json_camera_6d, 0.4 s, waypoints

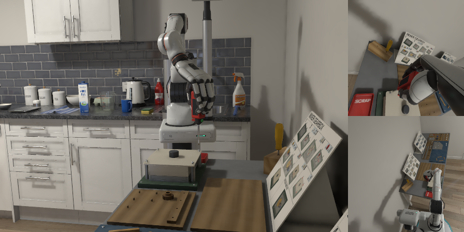R 102 -30 1405, 2 98 19, 74 11 -67, 36, tips 21 38 176, 29 94 178, 6 96 178, -18 89 173, -38 122 156. Base. Camera 471, -2 -98 -17
{"arm": {"position": [0.102, -0.030, 1.405], "rotation": [0.676, -0.148, 0.722, 0.736, 0.112, -0.667], "gripper": 0.036, "thumb": [0.021, 0.038, 0.176], "index": [0.029, 0.094, 0.178], "middle": [0.006, 0.096, 0.178], "ring": [-0.018, 0.089, 0.173], "little": [-0.038, 0.122, 0.156]}, "base": [0.000, 0.000, 0.000]}

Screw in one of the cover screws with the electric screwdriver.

{"arm": {"position": [0.103, -0.023, 1.410], "rotation": [0.676, -0.147, 0.722, 0.736, 0.112, -0.667], "gripper": 0.021, "thumb": [0.025, 0.075, 0.163], "index": [0.028, 0.069, 0.170], "middle": [0.006, 0.083, 0.173], "ring": [-0.018, 0.089, 0.173], "little": [-0.039, 0.126, 0.155]}, "base": [0.000, 0.000, 0.000]}
